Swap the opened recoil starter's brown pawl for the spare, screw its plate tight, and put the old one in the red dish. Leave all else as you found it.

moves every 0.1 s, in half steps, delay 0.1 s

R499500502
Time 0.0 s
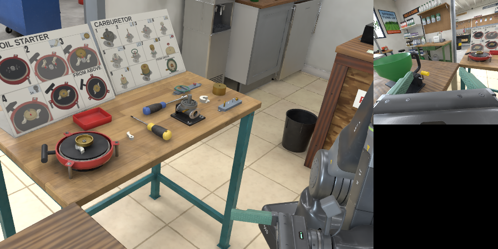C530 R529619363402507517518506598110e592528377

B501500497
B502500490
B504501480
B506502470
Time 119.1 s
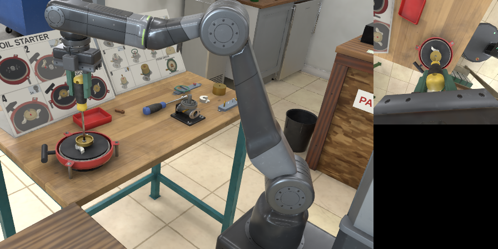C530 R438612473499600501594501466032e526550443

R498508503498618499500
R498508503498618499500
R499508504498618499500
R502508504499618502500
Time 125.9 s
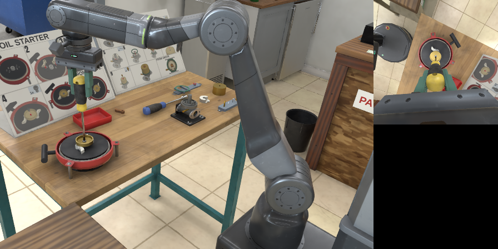C530 R439612475500600501403499523032e526550444

hold
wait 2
R502502501
R502504501497502500500
R503504502497514500500
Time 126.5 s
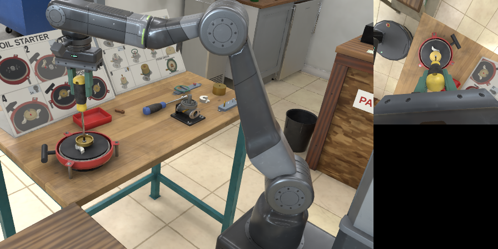C530 R438612475500600501402500518032e526550444

R503504500500526500500
R504504498500532500500
R503504500500534500500
R503504500500524500500
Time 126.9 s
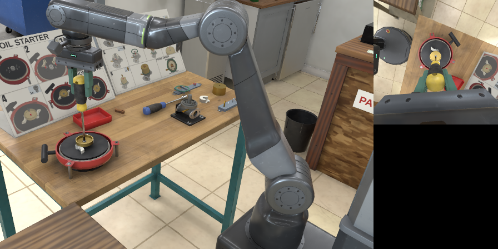C530 R439612475500600500406500534032e526550444

hold
hold
R503492500500506500508
R505482504500504500500
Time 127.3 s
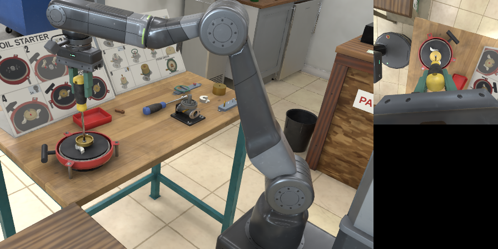C530 R439612475500600500408500539032e526550444

R518472522503492505500
R535464546510478510500
R551482571517460514500
R558514585521446512500
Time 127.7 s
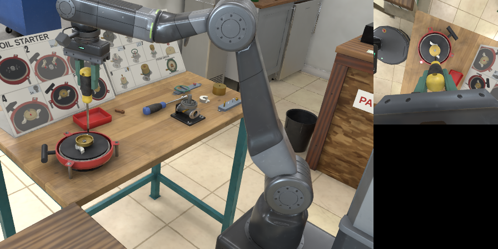C530 R443607482495600504404494529032e530548445

R561526590522442510500
R563528591525444510500
R563530591527444508500
R562532588529444505500
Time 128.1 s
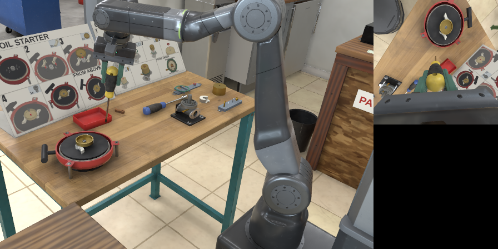C530 R455613501483597516402485486032e544542447

R562534588530446504500
R559536586530448504500
R554538579530454504500
R547538569528460500500
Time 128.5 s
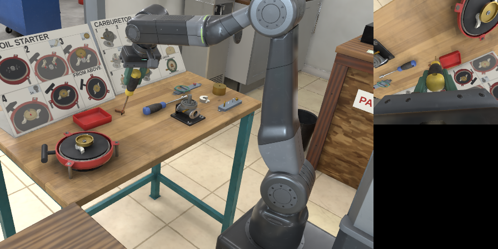C530 R468621520471592527416489446032e553540448

R539542554524468499500
R531550538517476498500
R533556506504488495500
R537560476495496491500
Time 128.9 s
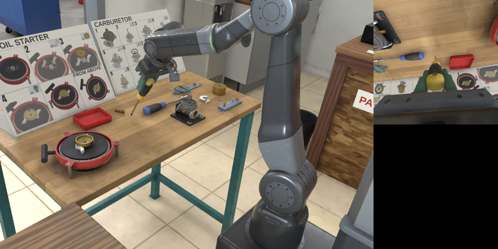C530 R476631530465587534430499428032e555540451

R542564460493500492500
R545570457495500493500
R541574461495500496500
R533576468497498498500
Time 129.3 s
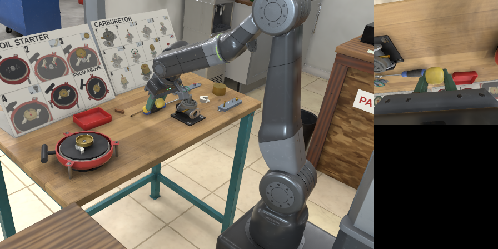C530 R484645523468590530431500428032e555540450

R523568478
R515558484497500498500
R512552489
R509544492500500500516
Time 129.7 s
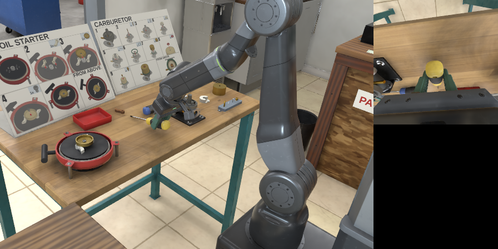C530 R489659518469591529431500428032e552541452

R505524494
R502508497
hold
hold
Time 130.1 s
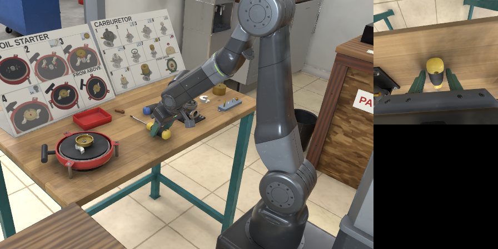C530 R490664517469590529431500428048e549542455

hold
hold
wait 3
R498500499
hold
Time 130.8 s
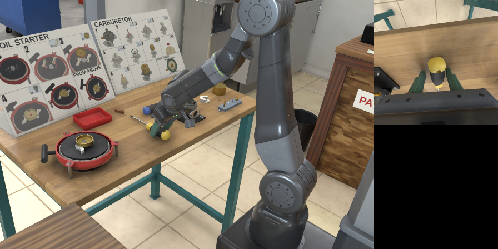C530 R490664518469590529431500428048e548542455

hold
hold
R501472498
R496446502500500500474
R477440520502498501500
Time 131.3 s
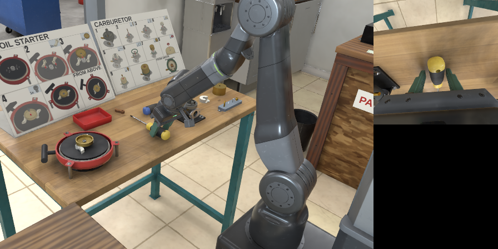C530 R489662517469591529431500427048e550542454

R452454541503496502500
R432474556503496505500
R424490560503494505500
R422500563503494505500
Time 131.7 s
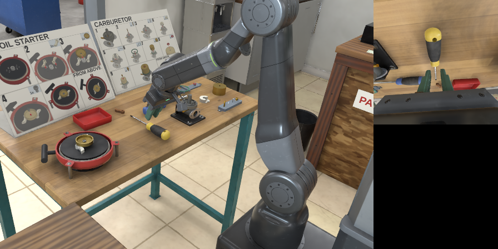C530 R480652525466589530433500426022e549542455

R422502563505494507500
R423504564505494507500
R424504562505494507500
R426504561507494508500
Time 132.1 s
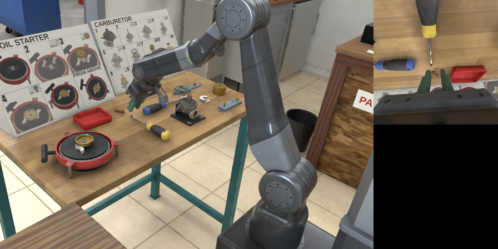C530 R461653540461587531437499423022e534551467

R429504556508494506500
R444502545505496504500
R461500533502498504500
R482498516502498504500
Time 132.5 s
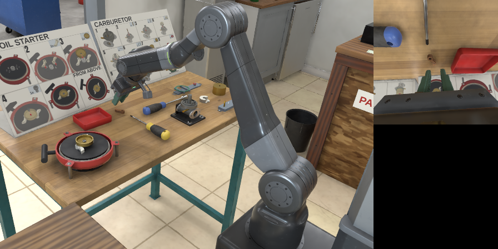C530 R448654551458585532439500420022e526557473

R495498503
R501498498
hold
R503502500
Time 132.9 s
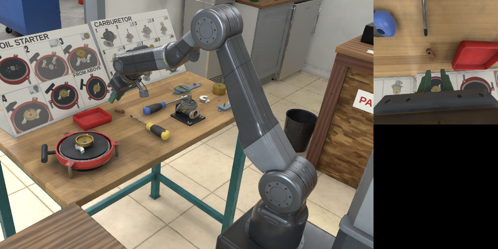C530 R445654553456584532440500420022e525559474

R503518500
R504534501501498498500
R504540501
R503534500
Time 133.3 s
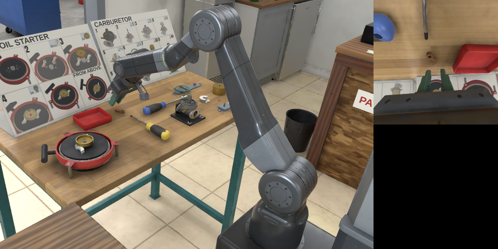C530 R446658553456584532441500420022e524560475

R503520500
hold
hold
R501498498500500500478
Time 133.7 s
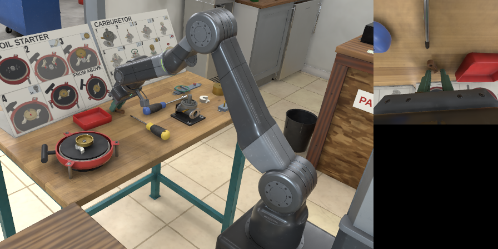C530 R446663553456584532441500419022e522562477

hold
hold
hold
hold
hold
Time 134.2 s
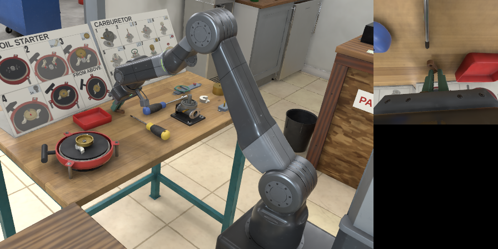C530 R446663553456584532441500419009e522562477

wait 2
R501488498
R500476497
R492462488500498500500
R480456477500496500500
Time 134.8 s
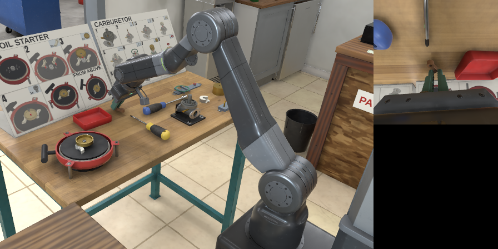C530 R446661553456584532441500419009e523561476

R459460455500492500500
R442470438500486500500
R434480429500484500500
R437484432499486502500
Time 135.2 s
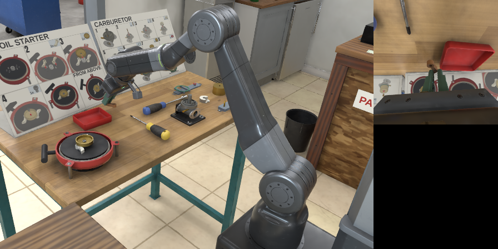C530 R438653544455584530446501416009e522559471

R450490444499490502500
R464492461500492500500
R482496478
R496496492
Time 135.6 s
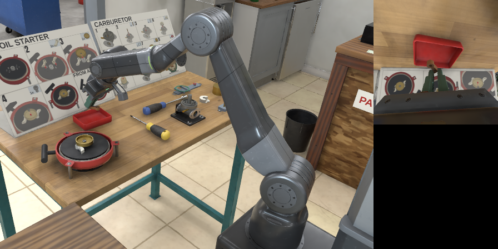C530 R426651533452584526453500412009e519560466

hold
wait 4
R503498500
hold
hold
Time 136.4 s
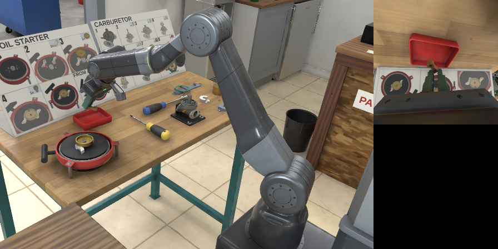C530 R426651532452584525453500412009e518560466

R501512498500498503500
R500528497
R498536499
R501536498
R501532498
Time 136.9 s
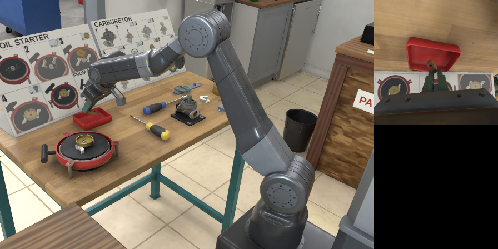C530 R425656532451584525454500411009e517561466

R501526498500500500514
R503516500
R503506500
hold
